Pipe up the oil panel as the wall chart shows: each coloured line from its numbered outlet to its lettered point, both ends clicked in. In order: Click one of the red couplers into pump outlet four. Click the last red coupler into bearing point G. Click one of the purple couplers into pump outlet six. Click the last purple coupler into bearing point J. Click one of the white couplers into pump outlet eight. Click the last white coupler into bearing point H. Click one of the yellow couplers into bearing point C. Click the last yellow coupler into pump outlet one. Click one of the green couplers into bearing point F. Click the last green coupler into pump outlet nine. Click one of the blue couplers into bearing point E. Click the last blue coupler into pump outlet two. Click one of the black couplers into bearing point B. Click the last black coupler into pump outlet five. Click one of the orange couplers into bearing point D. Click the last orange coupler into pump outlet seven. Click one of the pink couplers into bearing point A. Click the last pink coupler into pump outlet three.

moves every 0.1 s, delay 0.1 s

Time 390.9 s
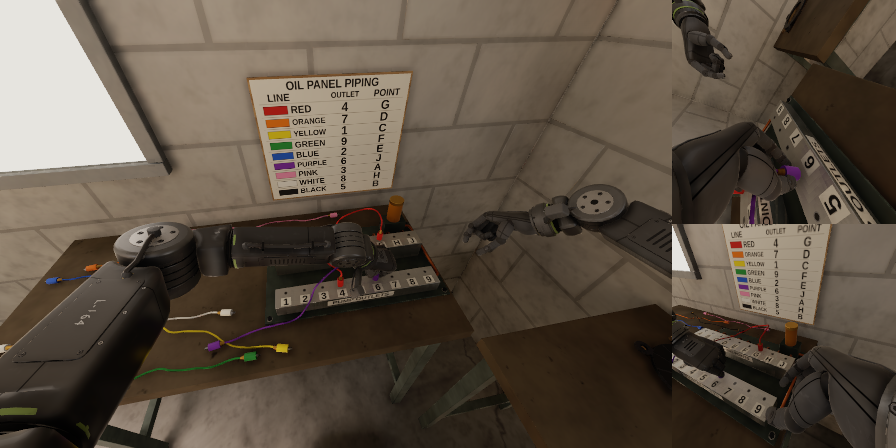C542 R576601344443579476472508596017t513519604i513560605m505536562r492534556l482533550e624563259 L525629343492596527403498476003t509471604i513450606m506462553r492464547l482465543e434573309 E500542

hold
L497507500
L497508501
L497509501
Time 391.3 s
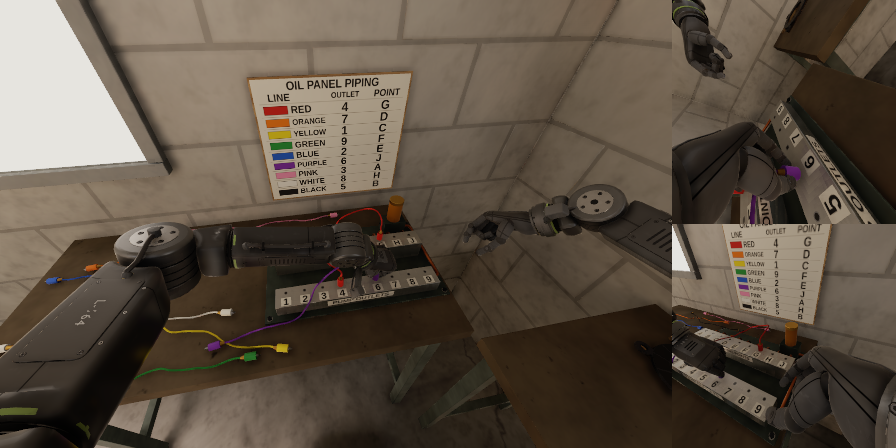C542 R576601344443579476472508596017t513519604i513560605m505536562r492534556l482533550e624563260 L525629343492596527403498476003t509471604i513450606m506462553r492464547l482465543e434573309 E500542

L496510501
hold
hold
hold
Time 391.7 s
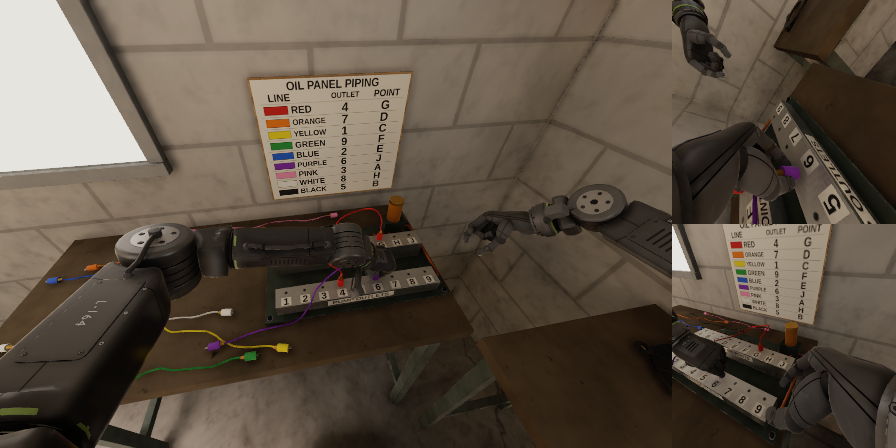C542 R576601344443579476472508596017t513519604i513560605m505536562r492534556l482533550e624563260 L525629344492596527403499476003t508471604i513450606m506462553r492464547l482465543e434573309 E500542

L496510500t508470485i507531483
L496511499t508467483i507534481
L495512499t509467482i508534480
L495512500
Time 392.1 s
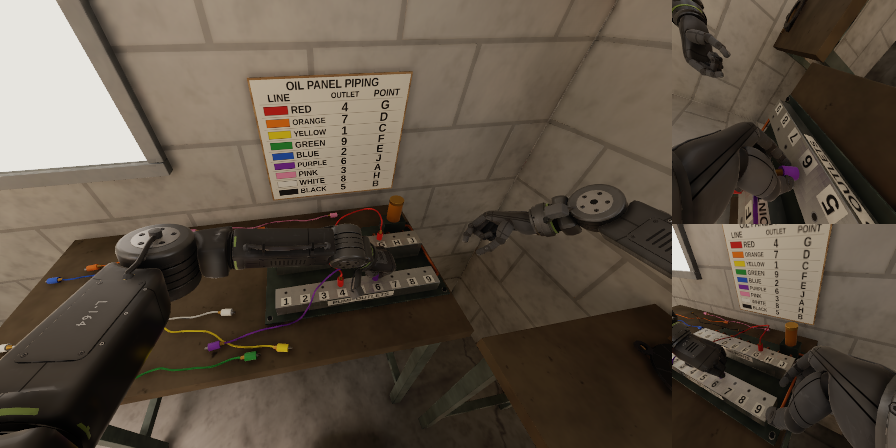C542 R576601344443579476472508596017t513519604i513560605m505536562r492534556l482533550e624563260 L525631343492596527403499476002t507470603i513449606m506462553r492464547l482465543e434574309 E500542

Lt510467482i507535479
hold
L495509501
hold
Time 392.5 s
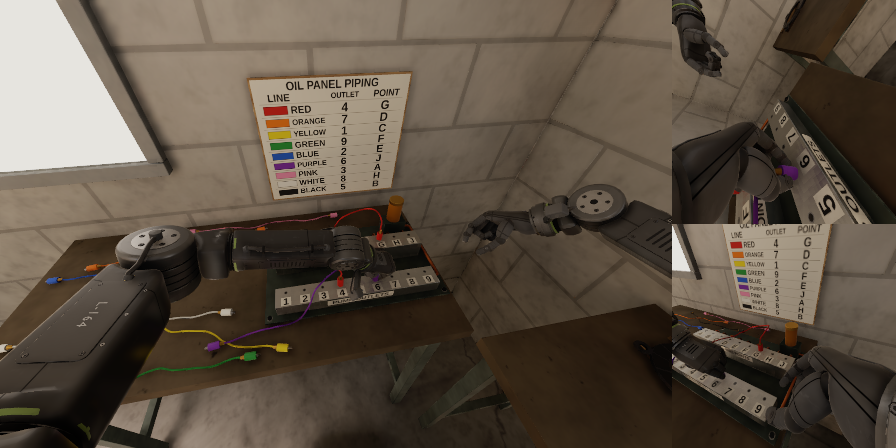C542 R576601344443579477472508596017t513519604i513560605m505536562r492534556l482533550e624563260 L525631343492596527403499476001t506469603i514449606m506462553r492464547l482465543e434574309 E500542

hold
hold
L496503501
L497500500
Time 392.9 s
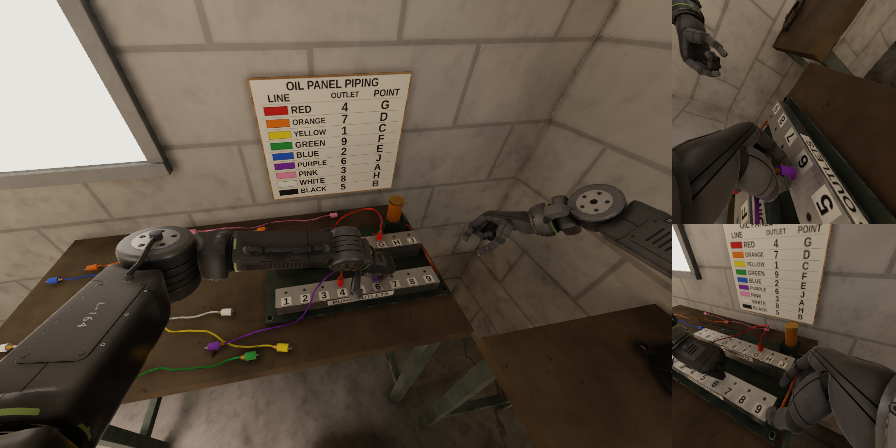C542 R576601344443579477472508596017t513519604i513560605m505536562r492534556l482533550e624563260 L525631343492596527403499476000t505468603i514450606m506462553r492464547l482465543e434574309 E500542

L498498500
L498496499
hold
hold
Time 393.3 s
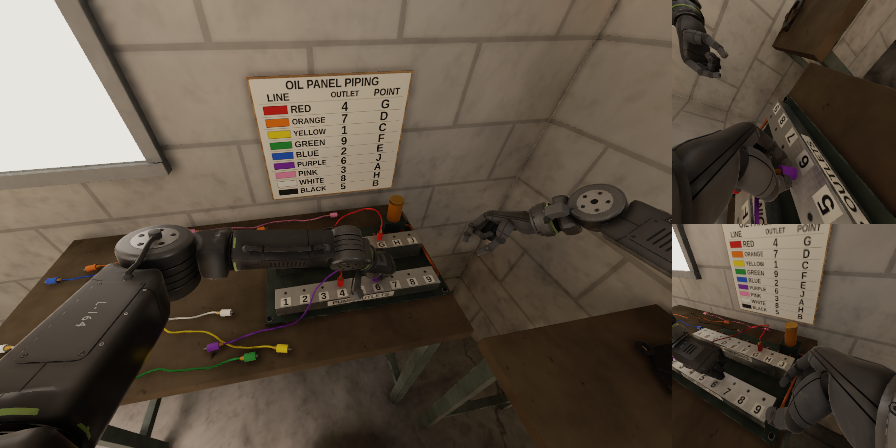C543 R576601344443579476472508596017t513519604i513560605m505536562r492534556l482533550e624563259 L525630342491596526403498476000t505468603i514450606m506462553r492463547l482465543e434574308 E500542

hold
Lt511472486i505532482r500501500
L498497499t509487495i502517492m500501504r500502503l500500501
Lt507505501i499498499m499502508r500502506l501502505
L498497499t507512501i498491499m499500507r500502507l501502506
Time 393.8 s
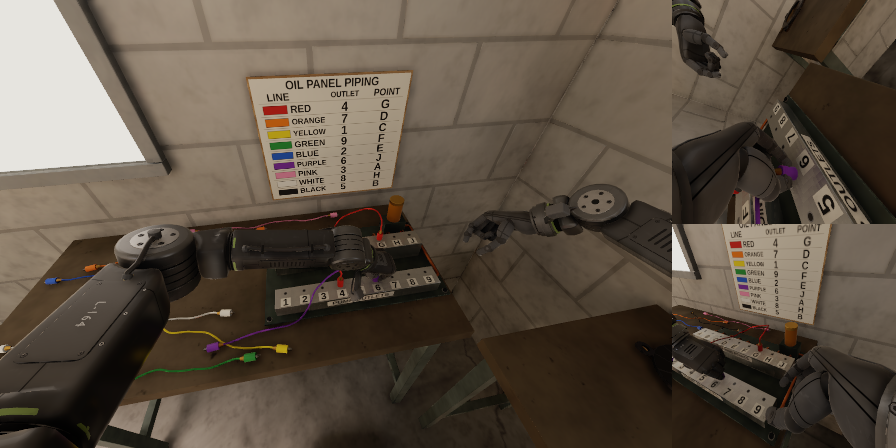C543 R576601343443579476472508596017t513519604i513560605m505536562r492534556l482533550e624563259 L525630342491596526403498476001t509469603i514449605m506463556r492465550l482466545e434574308 E500542

Lt504514501i498490499m500500504r500501506
Lt501510501i498492500m500500504r500500505l500500503
Lt500503500i499497500m500500504
Li500500501m500500504r500500503
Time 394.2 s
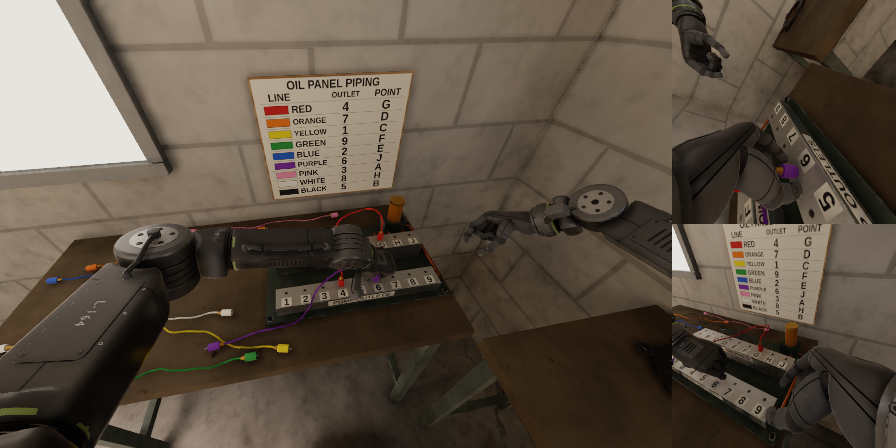C542 R576601344443579476472508596017t513519604i513560605m505536562r492534556l482533550e625563259 L525630342491596527403498476018t513482604i512439605m505464562r492466555l482467550e434573309 E500542

R492501495 L500495498t500499500
R478503489499498499500 L499485497r500500502
R460506480498497499500 L496472496498498499500i500501500
R444508473496495498500 L492457495496496499500r500499500e489476502
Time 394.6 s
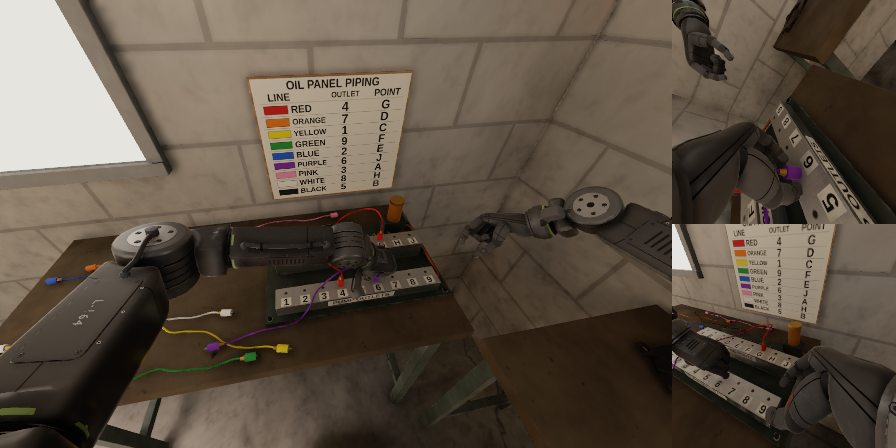C543 R570602341444579475470510595017t513519604i513560605m505536562r492534556l482533550e624563258 L524626342491596526403498476017t513481604i512439606m505463565r492467558l482467550e433571309 E500542

R433509468495494498500 L480448494493492498500m500500499r500500498e480472500
R428510466495493498500 L466444495490489496500m500500498e468469496
R427510465495493497500 L449451497486485494500e455478489
R427511465495493497500 L436462500483483493500e444487481
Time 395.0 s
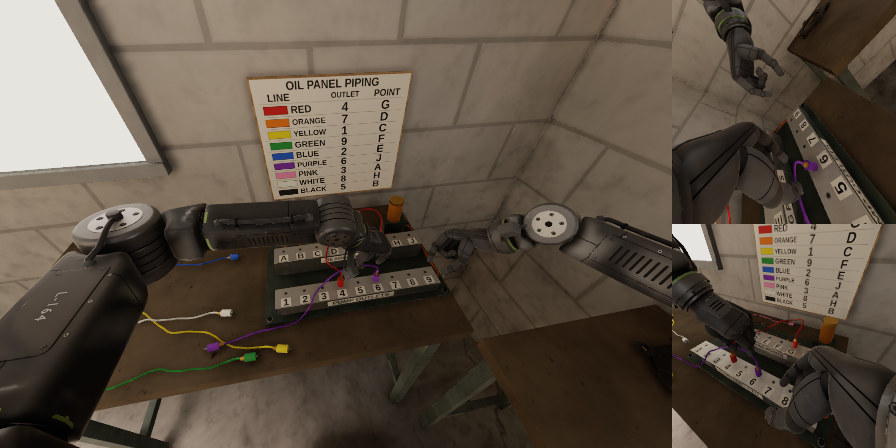C542 R548606330449579466464516592017t513519604i513560605m505536562r492534556l482533550e623565262 L515609340493599515406499465017t513481604i513440606m505463563r492467556l482467550e423562308 E500542

R426511466495493497500 L427476502482481491500e440496474
R425512467496494498500 L422488504482481490500e438503467
R425512469497496499500 L419496505483481489500e439505461
R424512471498497499500 L418500504484481489500
